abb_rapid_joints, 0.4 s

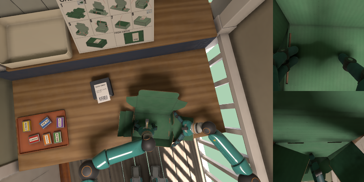R joints 74 56 -57 80 -64 61 21, 548 -110 18, -5 71 -71, -100 -5 2, 126, tips 0 -102 125, 12 103 128, -12 103 128. L joints 91 40 -72 94 -124 81 -19, 573 51 21, 36 1 -93, -8 -100 -5, 80, tips 0 49 145, 12 -48 147, -12 -49 146. Torso joints 419. Base. Camera 624 115 1089, 14 -1 -99, 0 -100 1
T_ROB_R: MoveAbsJ [73.5,56.0,-56.9,79.6,-63.8,60.7,20.6], vmax, fine, tool0;
T_ROB_R: g_MoveTo 126.1;
T_ROB_R: Set_thumb [0.0,-102.2,125.3];
T_ROB_R: Set_index [11.5,102.7,128.3];
T_ROB_R: Set_middle [-11.5,102.7,128.2];
T_ROB_L: MoveAbsJ [91.5,39.5,-71.6,93.6,-123.7,81.0,-19.4], vmax, fine, tool0;
T_ROB_L: g_MoveTo 79.9;
T_ROB_L: Set_thumb [0.0,48.7,145.3];
T_ROB_L: Set_index [11.5,-47.9,146.6];
T_ROB_L: Set_middle [-11.5,-48.7,146.3];
Set_torso [418.8];
Set_base [0.0,0.0,0.0];

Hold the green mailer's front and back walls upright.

T_ROB_R: MoveAbsJ [71.8,57.5,-57.3,85.2,-66.2,52.8,29.0], vmax, fine, tool0;
T_ROB_R: Set_thumb [0.0,-102.3,125.0];
T_ROB_R: Set_index [11.5,102.0,128.6];
T_ROB_R: Set_middle [-11.5,102.7,128.0];
T_ROB_L: MoveAbsJ [90.7,39.3,-72.2,92.8,-124.1,80.3,-19.7], vmax, fine, tool0;
T_ROB_L: g_MoveTo 82.2;
T_ROB_L: Set_thumb [0.0,51.2,146.2];
T_ROB_L: Set_index [11.5,-48.1,146.7];
T_ROB_L: Set_middle [-11.5,-48.2,147.0];
